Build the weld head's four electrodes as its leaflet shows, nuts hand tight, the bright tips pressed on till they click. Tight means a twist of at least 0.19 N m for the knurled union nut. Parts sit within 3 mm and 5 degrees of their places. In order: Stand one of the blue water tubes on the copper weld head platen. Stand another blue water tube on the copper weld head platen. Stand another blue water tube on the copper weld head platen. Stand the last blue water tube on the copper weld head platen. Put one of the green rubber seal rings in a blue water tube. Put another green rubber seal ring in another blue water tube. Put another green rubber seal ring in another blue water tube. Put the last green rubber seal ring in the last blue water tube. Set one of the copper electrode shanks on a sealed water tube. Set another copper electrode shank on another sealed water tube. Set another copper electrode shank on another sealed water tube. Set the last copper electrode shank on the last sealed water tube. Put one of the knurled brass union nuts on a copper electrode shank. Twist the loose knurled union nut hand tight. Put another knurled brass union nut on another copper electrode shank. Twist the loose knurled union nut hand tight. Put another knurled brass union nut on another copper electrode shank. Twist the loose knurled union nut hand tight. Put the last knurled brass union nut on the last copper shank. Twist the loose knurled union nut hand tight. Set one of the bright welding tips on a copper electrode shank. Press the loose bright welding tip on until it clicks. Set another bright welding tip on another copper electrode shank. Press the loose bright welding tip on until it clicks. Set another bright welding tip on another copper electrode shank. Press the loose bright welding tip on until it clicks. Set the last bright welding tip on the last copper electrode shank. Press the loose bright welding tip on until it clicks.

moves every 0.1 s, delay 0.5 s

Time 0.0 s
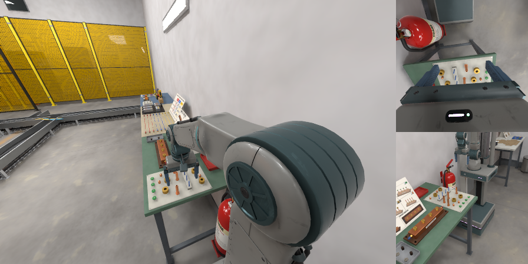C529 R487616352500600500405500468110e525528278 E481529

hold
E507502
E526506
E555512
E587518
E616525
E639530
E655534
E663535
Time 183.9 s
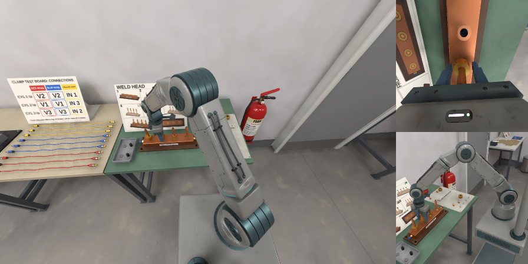C550 R451656374500600501529501404046e501547322 E498550

R500500501500444500500
R500500500500447500500
R500500500500461500500
R500499500500481500460
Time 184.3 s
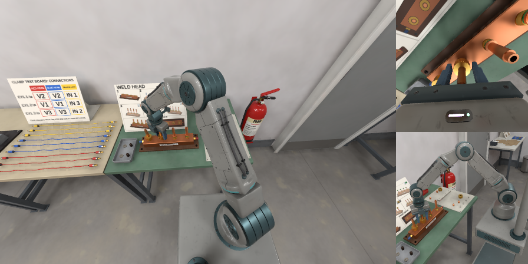C550 R451656374500600501595501467046e508549328 E498550

R500500500500513500460
R500501500500542500460
R501501500500555500490
R501501500500557500490
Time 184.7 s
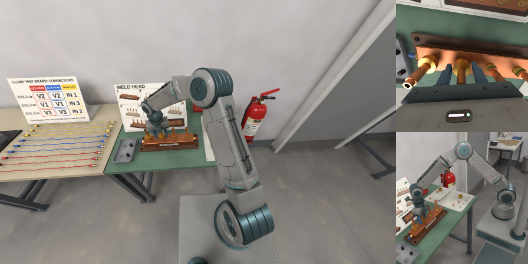C550 R451656375500600501594500534046e512551332 E498550

R501501500500557500490
R501501500500557500500
R500501500500557500500e484496485
R500501500500556500500
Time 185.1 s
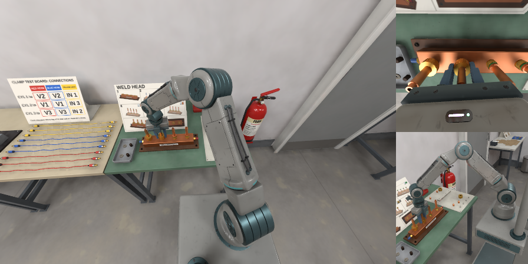C550 R451656375500600501600500505035e511551332 E498550

R500501500501556500500
R500501500501557500500
R501501500501557500500
R501501500501557500500
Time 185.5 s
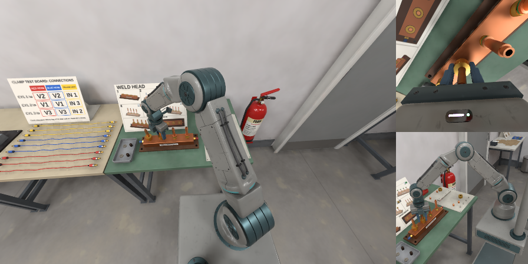C550 R451656375500600500563500422035e504548325 E498550

R501501501501557500500
R501501501501556500500
R501501501501556500500
R501501501501557500500
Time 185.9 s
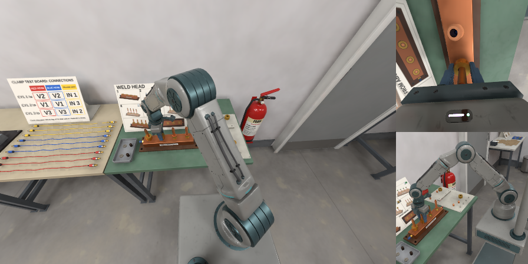C550 R451656374500600500495500400035e500548321 E498550

R501501501501557500500
R501501501501557500500e483504486
R501501501501557500500
R501501501501556500500
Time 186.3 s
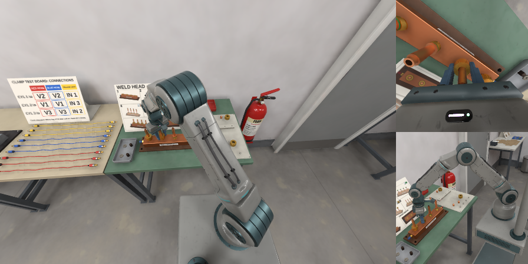C550 R451656374500600500422500437035e494548317 E498550

R501501501501556500500
R501501501501557500500
R502501501501557500500
R502501501501557500500
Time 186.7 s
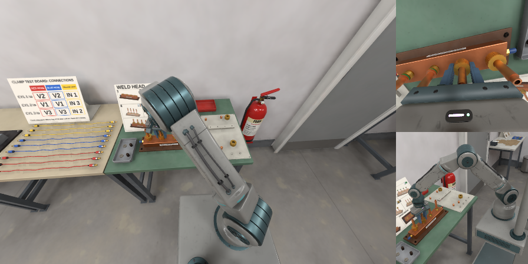C550 R451656374500600500401500516035e488548312 E498550

R502501501501556500500
R502501501501555500500
R502500501501548500500e485509488
R502500501501538500500
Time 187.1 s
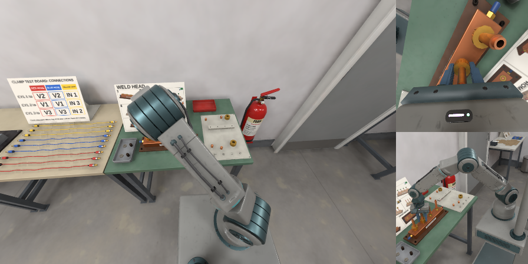C550 R450656374500600500446500584035e482551307 E498550

R502500501501522500500
hold
hold
hold
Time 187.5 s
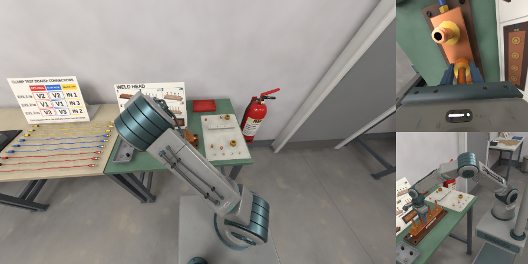C550 R450656374499600500531500595035e475555301 E498550

R502500501501523500500
R502500501501542500500
R502500501501532500500
R502500501501512499500
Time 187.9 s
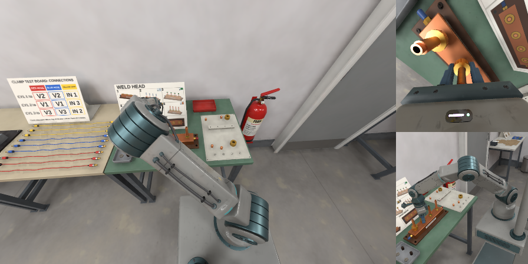C550 R450656374499600500549500587035e473556300 E498550

hold
hold
R502500501501523499500
R502500501501542500500e484515489
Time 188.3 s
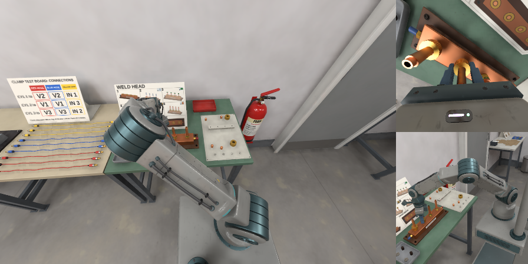C550 R451656374499600500579500561035e470558298 E498550

R502500501501532500500
R502500501501512499500
hold
hold
